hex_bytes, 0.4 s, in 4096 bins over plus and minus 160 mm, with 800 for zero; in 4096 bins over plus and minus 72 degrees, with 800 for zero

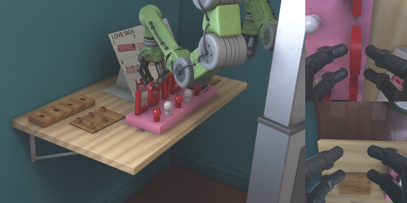R 437 558 1843, 0 100 0, -49 0 -87, 30, tips 18 -23 146, 18 23 147, -18 23 146, -18 -23 147. L 26 593 1568, 7 99 11, -85 1 53, 22, tips 18 19 146, 18 -19 147, -18 -19 146, -18 19 146. Base. Camera 732, 2 40 92, 100 -4 0

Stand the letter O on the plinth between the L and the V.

800800800800800800C38800800800800800800800800800800800800BB58865117F987D7FDD338008008008008008008007F1800800800800800800800
